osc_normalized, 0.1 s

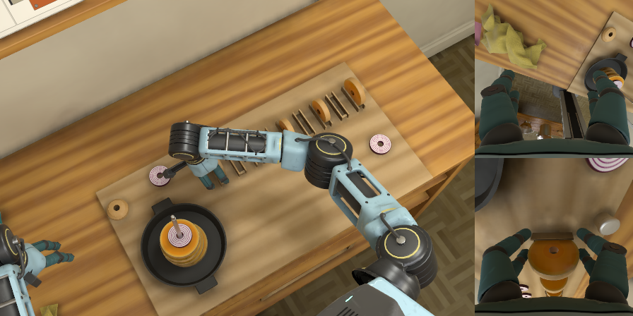R 554 -238 57, -7 -20 -98, 93 -37 1, 66, tips 19 -41 131, 19 42 131, -19 47 131, -19 -48 131. L 597 203 293, 0 0 -100, 0 -100 0, 112, tips 19 66 131, 19 -66 131, -19 -66 131, -19 66 131. Base. Camera 145 127 1408, 25 -29 -92, -78 -62 -2

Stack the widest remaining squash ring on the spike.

[0.000, 0.000, 0.000, 0.000, 0.000, 0.000, -0.24, 0.000, -0.037, 0.000, 0.000, 0.051, 0.001, 0.000, 0.047, 0.000, 0.000, -0.046, 0.000, 0.000, 0.000, 0.000, 0.000, 0.000, 0.000, -1.00, 0.000, 0.000, 0.000, 0.000, 0.000, 0.000, 0.000, 0.000, 0.000, 0.000, 0.000, 0.000, 0.000, 0.000, 0.000]
